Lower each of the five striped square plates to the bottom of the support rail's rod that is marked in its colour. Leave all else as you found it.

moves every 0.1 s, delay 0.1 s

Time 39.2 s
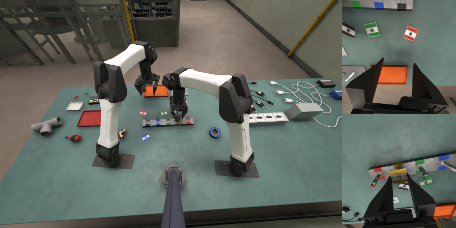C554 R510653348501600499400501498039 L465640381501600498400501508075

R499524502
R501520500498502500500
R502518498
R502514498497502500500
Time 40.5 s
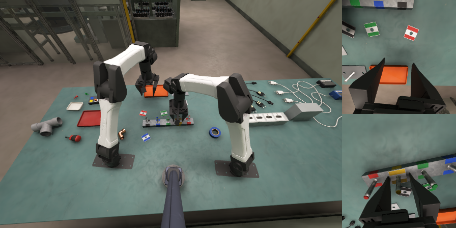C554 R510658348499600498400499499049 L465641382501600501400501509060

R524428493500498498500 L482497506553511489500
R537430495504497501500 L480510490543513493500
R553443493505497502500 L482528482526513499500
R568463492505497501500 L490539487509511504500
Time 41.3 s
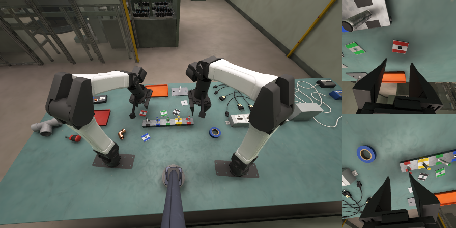C554 R537636343499600500400499500049 L456654370510594534403501526060

R578499486502496499500 L499507498499502502500
R570498485501497499500
R559499484500498498500
R545500485499499499500
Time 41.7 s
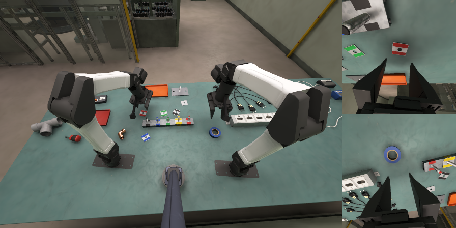C554 R559636339500600500400500503049 L456655370510594533404501526060

R532500488499500499500
R520500491500500499500
hold
hold
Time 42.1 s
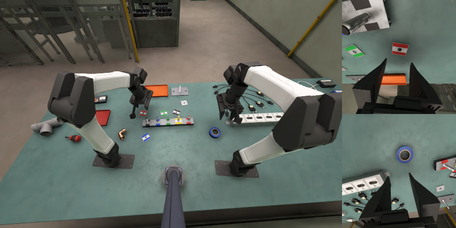C554 R569636336500600499400500505049 L456655370510594533404501526060

hold
L499511497497499500500
L499516496495497498500
L499520494495496498500
L499522492494496498500
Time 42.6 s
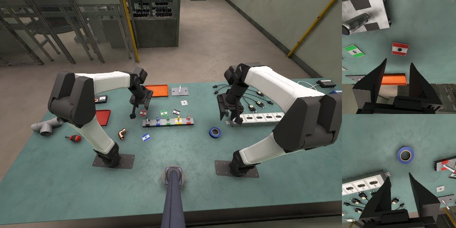C554 R569636336500600500400500505049 L456655370510594532403501526060

L499521491495496498500
L499518493495496498500
L499516494
L499516494496497499500
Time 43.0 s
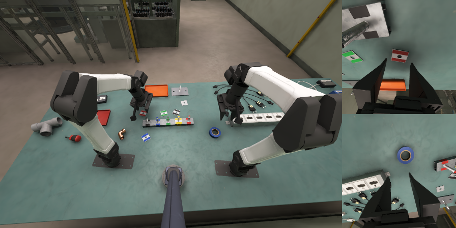C554 R569636336500600500400500505049 L456660368510595528403503524060

L499516495496498499500
L499516496496498500500
L500515496
L500514495497498500500
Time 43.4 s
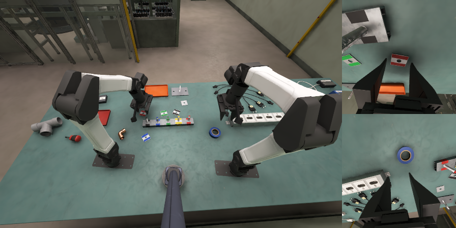C554 R569636336500600500400500505049 L456663367509596526403503523060

hold
hold
L499512495497498499460
L499512495497498499460
L500511495497499499460
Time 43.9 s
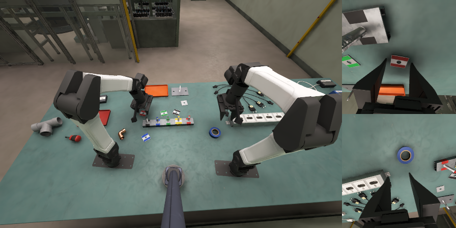C554 R569636336500600500400500505049 L456663367509596526403503523058

L501511494497499499461
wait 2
L499501490495499500500
L496482483492498503500
L498461477490495505500
L504440475490492507500
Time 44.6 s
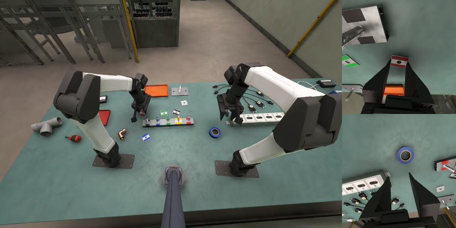C554 R569636336500600500400500505049 L455663367508596526403502522039

L521432483495489506500
L540439487498487506500
L554457485499486506500
L564476482498485506500
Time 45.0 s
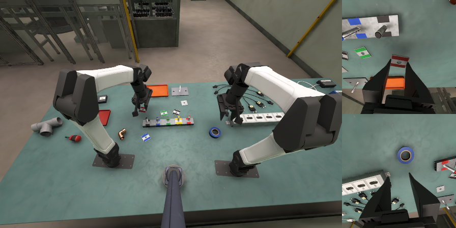C554 R569636336500600500400500505049 L461647364504598521402500517039

L569492479497484507500
L570501477497484507500
L570502477498483506500
L572501479499483503500
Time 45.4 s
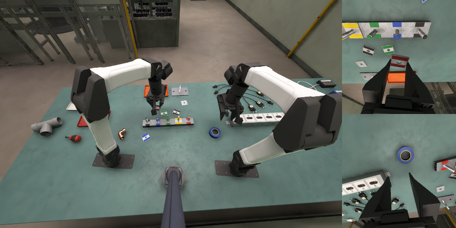C554 R569636336500600500400500505049 L483641359499598521401497511039

L574500482501484500500
L575501484503485498500
L571503485504486496500
L564504486504488494500
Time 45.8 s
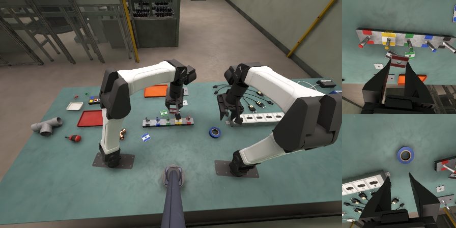C554 R569636336500600500400500505049 L506640353498598522400498501039

L550506489503490494500
L535507492502492496500
L522507496
L513506500
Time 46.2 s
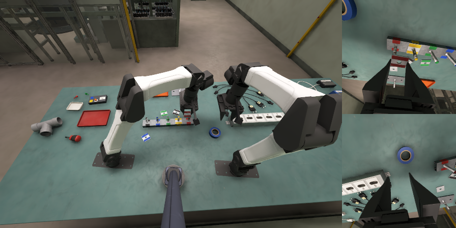C554 R569636336500600500400500505049 L524641349504597525400505495039

L506506502501497501500
L501507501500498502500
L499507500
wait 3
L501508502501499502500
L502509504
L503511504
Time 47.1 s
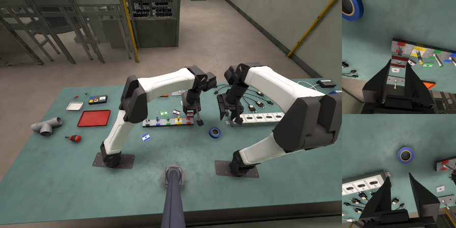C554 R569636336500600500400500505049 L527642348504597525401507492039

L503513504
L504513504
L504513504501499502500
L503514503500499502500
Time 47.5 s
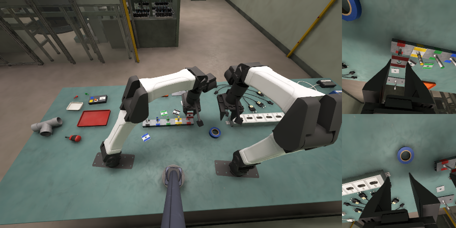C554 R569636336500600500400500505049 L527643349503597525400505492039

L502516503500499503500
hold
L503511503
hold
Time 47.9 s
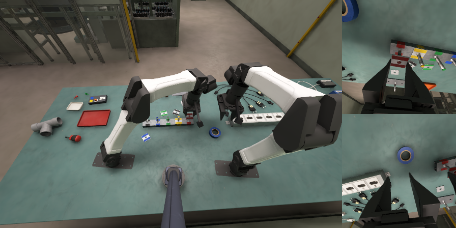C554 R569636336500600500400500505049 L527646349501597524400504492039

hold
L508506506503499496500
L512507508506498493500
L512514507506499492500
L511516505506499493500
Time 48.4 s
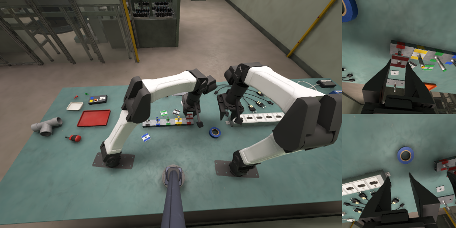C554 R569636336500600500400500505049 L527647349501597524400503492039

L508509504505499493500
L506503502505499494500
L503498501504499496500
L501496500503499497500
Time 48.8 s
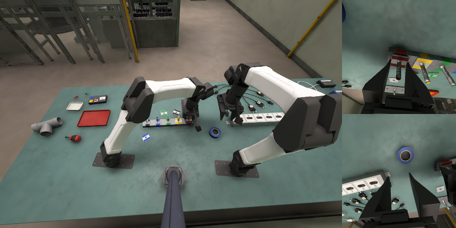C554 R569636336500600500400500505049 L527656349502597525400504492039

hold
L501494500
hold
hold
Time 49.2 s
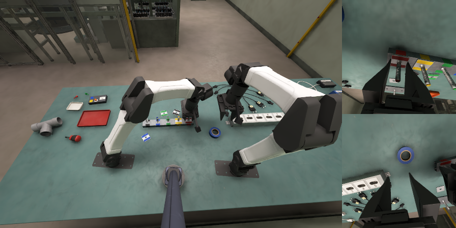C554 R569636336500600499400500505049 L527657349503597526400505492039

L501494500502499498510
hold
L501494500
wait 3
L493481495498501501500
L487467491493504502500
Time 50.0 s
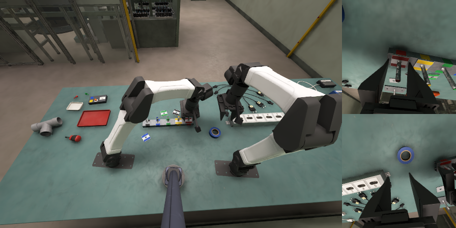C554 R569636336500600499400500505049 L527657349503597526400505492049

L483449496491510500500
L485436507490517495500
L481441530493522490500
L473459549496526488500
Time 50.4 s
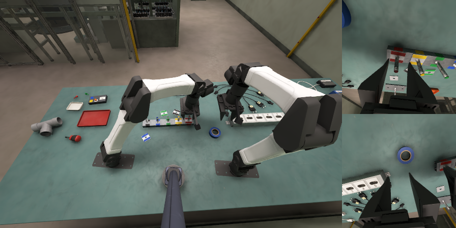C554 R569636336500600499400500505049 L525649348504598520400505497049

L462497553494527494500
L457531547492528501500
L467546534492529505500
L481554520493528507500
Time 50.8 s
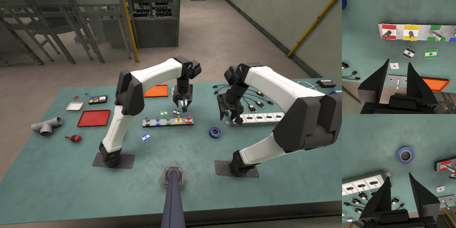C554 R569636336500600499400500505049 L515642364514598514402512513049

L495549508494525507500
L506533500496522503500
L510515500499515500500
L511506499
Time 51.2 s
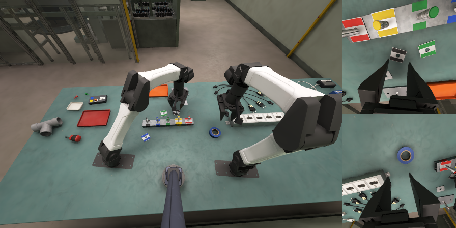C554 R569636336500600499400500505049 L509657368506600504406505532049

L507504498500505499500
L504506498499503500500
L503507498
hold
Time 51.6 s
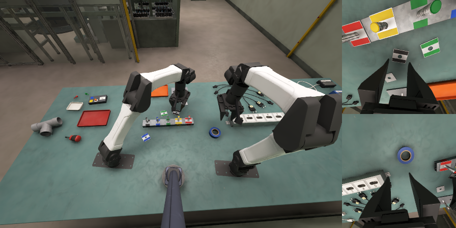C554 R569636336500600499400500505049 L510657368507600504408505538049

hold
L499516498497501501511
L495523498495501503500
L494527497494501503500
L494529496493501504500
L495527496
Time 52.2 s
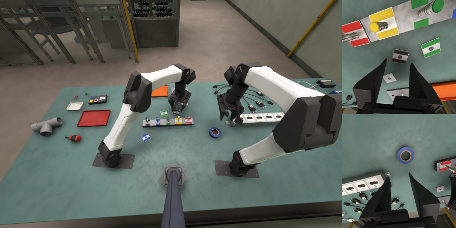C554 R569636336500600499400500505049 L510659368507600503408505538060

L496522498
L496518499
L496517499497501501500
hold
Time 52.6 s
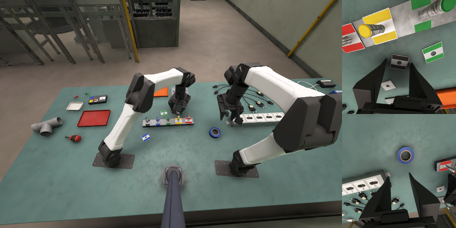C554 R569636336500600499400500505049 L509663368504600500408504538060

L495516498
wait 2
L495516498497500502460
L495516498497500502460
L499515497497500501460
L500515497497501501490
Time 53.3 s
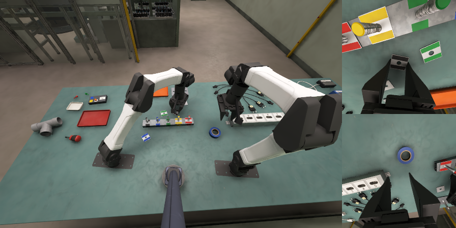C554 R569636336500600499400500505049 L508663368504600500408503538039

L500511496497500500490
L500489494497498499490
L500464492496494497500
L496446491498491495500
L492432492502487493500
L482430493507484489500
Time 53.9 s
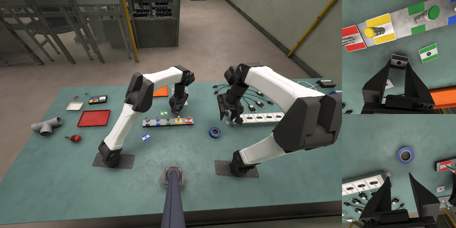C554 R569636336500600499400500505049 L508659367504600498407504535039

L469435492510482487500
L450453481509480489500
L438473473506479493500
L431490466503479498500
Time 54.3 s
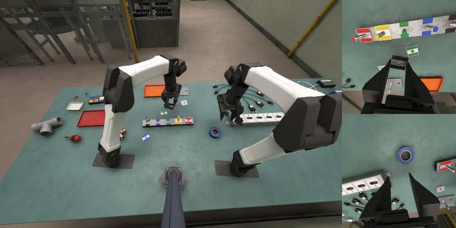C554 R569636336500600499400500505049 L497641362513599507403511521039

L429500464501480502500
L437503467500481503500
L446504472500482503500
L461504480500484502500
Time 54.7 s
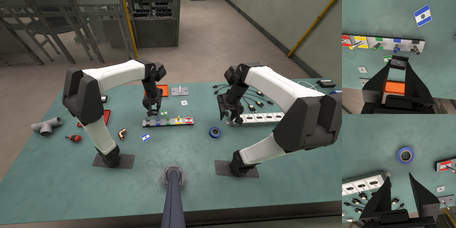C554 R569636336500600499400500505049 L475641350509599507400508503039

L473505487499487501500
L485504494
hold
L498500502502496499500
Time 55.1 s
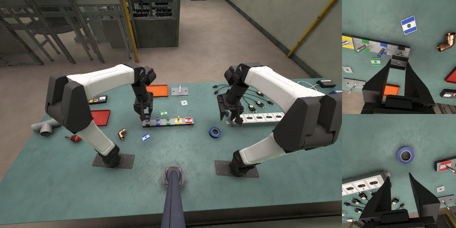C554 R569636336500600499400500505049 L466642345506600505401506492039

L500497504
hold
L500496504503498499500
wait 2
L498503505502498501500
L497509507501499503500
L497512507499499504500
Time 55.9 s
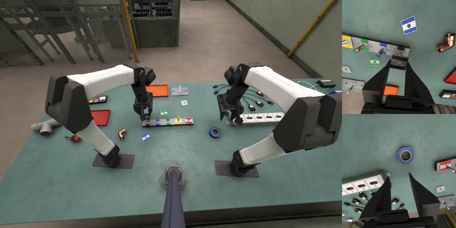C554 R569636336500600499400500505049 L466642345506600505401506491039

L498514505498499504500
L498514503497499504500
L499512503497499503500
L498511502497499503500
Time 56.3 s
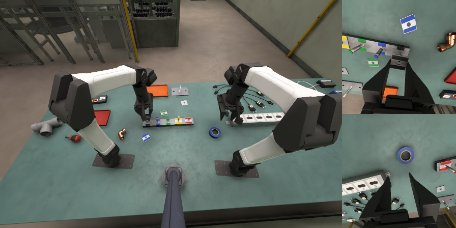C554 R569636336500600499400500505049 L466645346503600504400503491039

L498512501497499503500
hold
hold
hold
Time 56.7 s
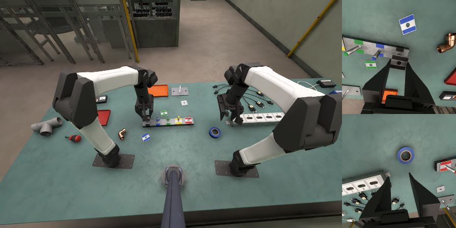C554 R569636336500600499400500505049 L466647346501600501400501491039

hold
L503514506501498498500
L506523509503497495500
L507531508
L506535506502497495500
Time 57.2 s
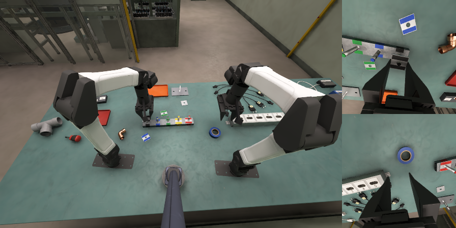C554 R569636336500600499400500505049 L466650346501600501400502490039

L505530504501497497500
L503524502500497498500
L501518500499497498500
L500513498498497499500
